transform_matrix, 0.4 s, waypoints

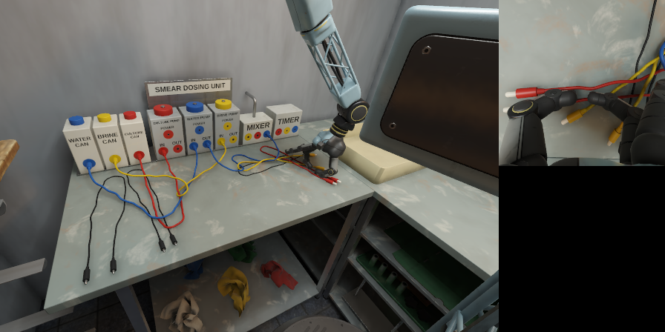R 486 -335 807, 19 21 -96, 98 -3 19, 17, tips 0 -20 157, 30 124 157, 0 20 160, -30 125 157. Camera 119 391 1332, 59 -58 -56, -67 -74 7
matrix: -0.015 0.982 0.188 0.486 0.978 -0.025 0.209 -0.335 0.210 0.187 -0.960 0.807; gripper: 0.017; thumb: 0.000 -0.020 0.157; index: 0.030 0.124 0.157; middle: 0.000 0.020 0.160; ring: -0.030 0.125 0.157

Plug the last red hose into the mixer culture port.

matrix: 0.024 0.980 0.200 0.488 0.977 -0.065 0.203 -0.314 0.212 0.191 -0.959 0.803; gripper: 0.019; thumb: 0.000 -0.023 0.158
